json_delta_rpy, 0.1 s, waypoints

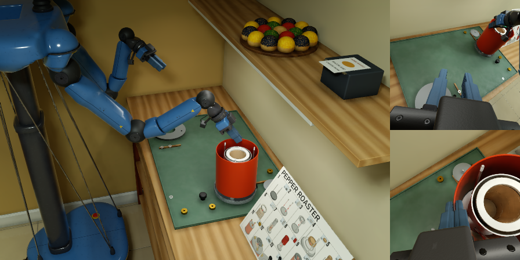R 723 -407 223, 57 -26 -78, -40 -92 1, 4. L 503 52 374, 61 -58 -55, -62 -78 13, 28. Base. Camera 157 -1654 1156, 24 80 -55, 96 -28 1

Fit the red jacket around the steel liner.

{"right": {"position": {"x": -0.8, "y": 0.0, "z": -5.8}, "rotation": {"roll": -0.9, "pitch": 0.2, "yaw": 0.0}, "grip": 0.00}, "left": {"position": {"x": -0.2, "y": 0.2, "z": 0.8}, "rotation": {"roll": 0.5, "pitch": 0.3, "yaw": -0.2}}, "base": {"forward": 0.0, "left": 0.3, "turn_left": 0.0}}
